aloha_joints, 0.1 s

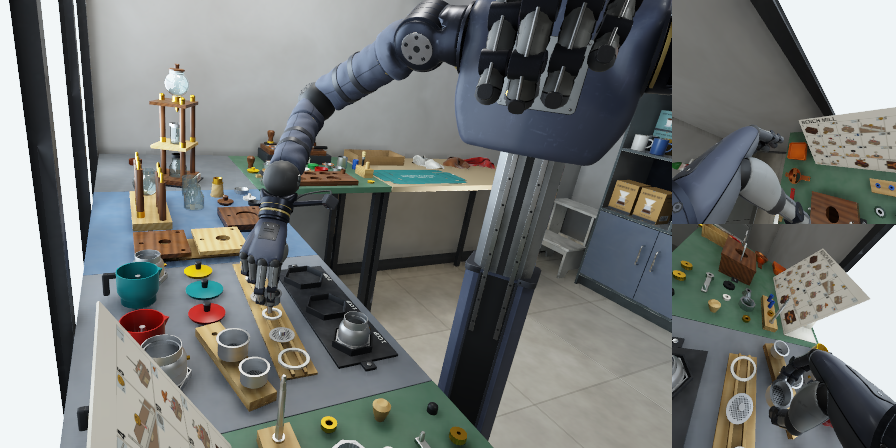R joints -31 58 -6 112 46 -31 0, 351 -347 113, 0 0 -100, 92 40 0, 33, tips 15 23 125, 24 71 125, 6 70 125, -10 41 59, -22 40 54. L joints 88 16 -63 83 51 -97 55, 630 39 536, 0 0 -100, -100 0 0, 96, tips 15 12 123, 21 -106 124, 4 -106 125, -13 -107 122, -28 -104 102. Torso joints 899. Base. Camera 949 86 538, -83 -43 -35, -50 86 11
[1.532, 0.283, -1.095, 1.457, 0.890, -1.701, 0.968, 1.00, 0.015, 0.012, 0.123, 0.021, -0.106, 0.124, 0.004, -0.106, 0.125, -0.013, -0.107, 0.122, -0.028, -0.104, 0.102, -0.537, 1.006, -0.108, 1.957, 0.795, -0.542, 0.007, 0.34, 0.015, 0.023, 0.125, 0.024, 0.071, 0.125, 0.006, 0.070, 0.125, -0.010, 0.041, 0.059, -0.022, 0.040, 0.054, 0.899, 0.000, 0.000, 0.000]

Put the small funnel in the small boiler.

[1.532, 0.284, -1.095, 1.458, 0.889, -1.701, 0.968, 1.00, 0.015, 0.012, 0.123, 0.021, -0.106, 0.124, 0.004, -0.106, 0.125, -0.013, -0.107, 0.122, -0.028, -0.104, 0.102, -0.633, 0.868, -0.061, 2.098, 0.597, -0.639, 0.078, 0.19, 0.016, 0.028, 0.124, 0.023, 0.067, 0.124, 0.006, 0.068, 0.124, -0.010, 0.041, 0.059, -0.021, 0.040, 0.054, 0.899, 0.000, 0.000, 0.000]
